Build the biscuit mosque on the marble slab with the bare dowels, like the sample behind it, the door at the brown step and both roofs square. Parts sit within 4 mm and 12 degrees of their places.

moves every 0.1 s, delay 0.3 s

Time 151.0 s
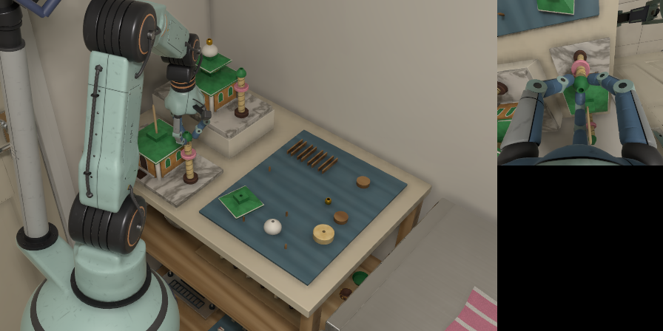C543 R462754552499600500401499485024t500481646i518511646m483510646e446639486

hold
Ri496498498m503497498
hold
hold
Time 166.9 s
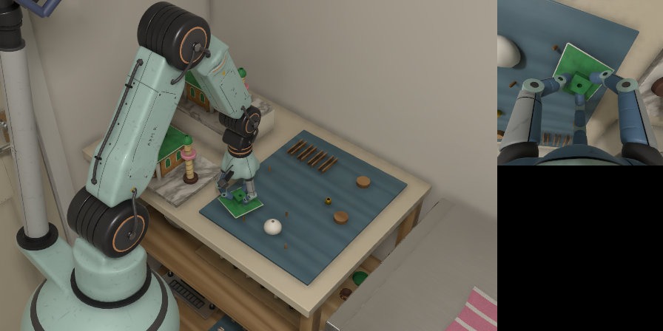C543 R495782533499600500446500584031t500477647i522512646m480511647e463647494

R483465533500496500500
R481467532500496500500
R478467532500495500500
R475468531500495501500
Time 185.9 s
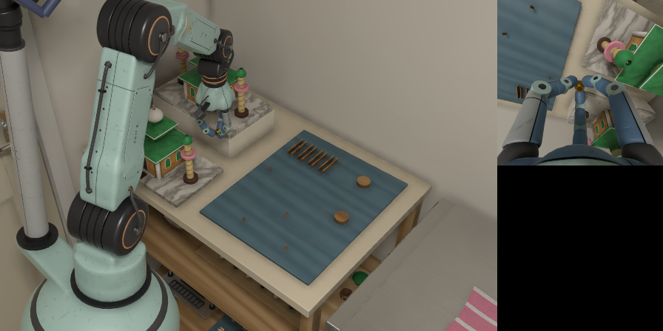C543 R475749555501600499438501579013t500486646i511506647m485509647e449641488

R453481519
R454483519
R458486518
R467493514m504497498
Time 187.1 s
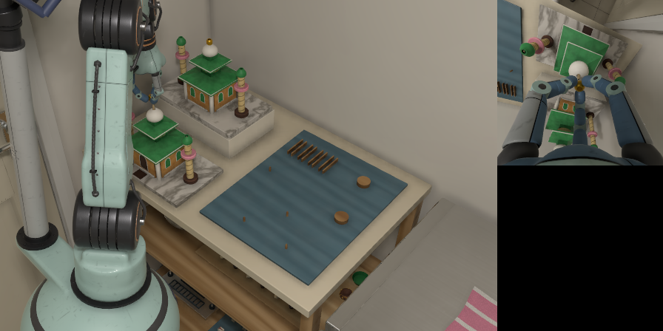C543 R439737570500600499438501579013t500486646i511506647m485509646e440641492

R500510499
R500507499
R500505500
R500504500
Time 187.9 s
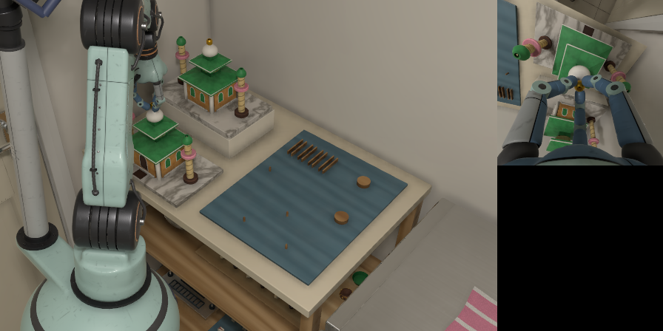C543 R439744570500600499438501579013t500486646i511506647m485509646e440642494

hold
Rt500502499i498499499m502498499
Rt500501500i499500500m501500500
Rt500498500i502501500m498501500
R501498499t500496500i504502500m496502500
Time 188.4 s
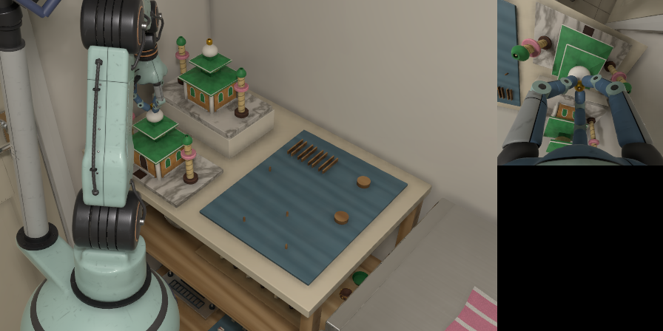C543 R439744570500600499438501579013t500486647i511506647m485509647e440642494

R504490497t500489500i512507500m491505500
R510483493t500483500i516510500m487508500
R520480486i513508500m492505500
R530481479t500493500
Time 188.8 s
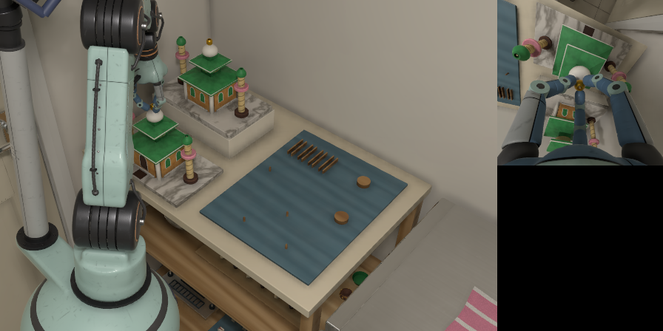C543 R440742570500600499438501579022t500481647i515508647m481511647e440641493

R534483475t500498500
R533484476500500500500
R530485478
R526487480
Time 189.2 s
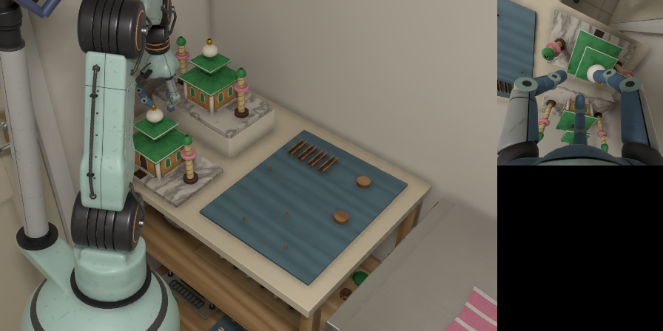C543 R451734561500600500438500579047t500468647i528516647m473516647e442638483

R521493484
R515499489
R508501495
hold
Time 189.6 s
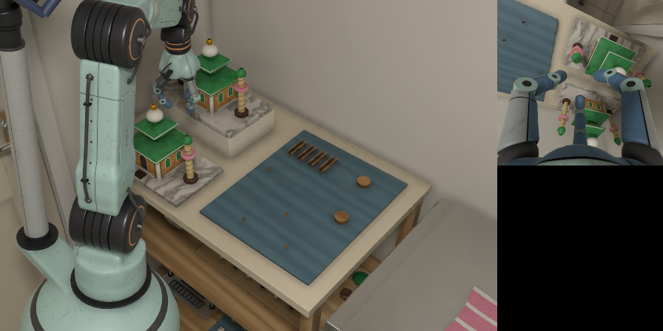C543 R463729552499600500438500579048t500468647i528516647m473516647e442636474

hold
hold
hold
hold
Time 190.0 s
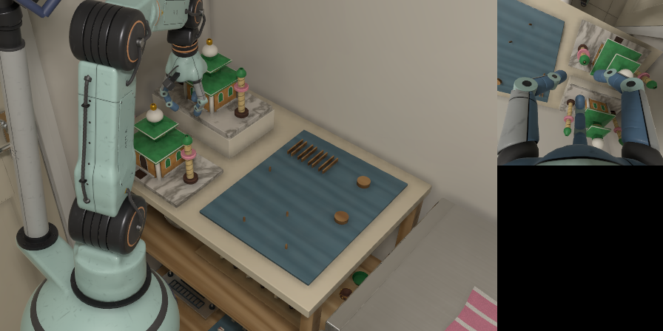C543 R465729551500600500438500579048t500468647i528516647m473516647e443636474

hold
hold
R500500499
hold
R500500500
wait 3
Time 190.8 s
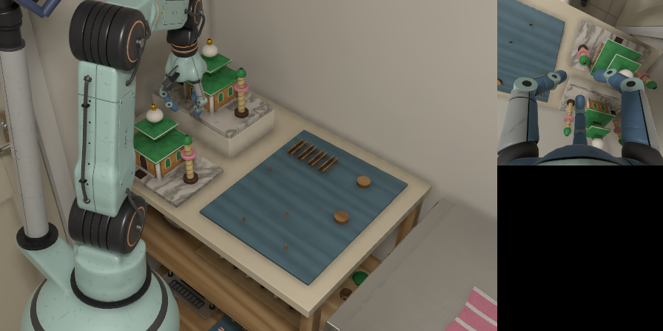C543 R465729551500600500438500579048t500468647i528516647m473516647e442636474

hold
hold
hold
hold
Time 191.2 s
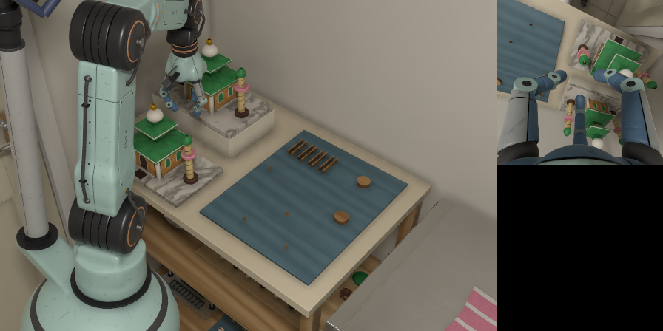C543 R464729551500600499438500579048t500468647i528516647m473516647e442636474

done
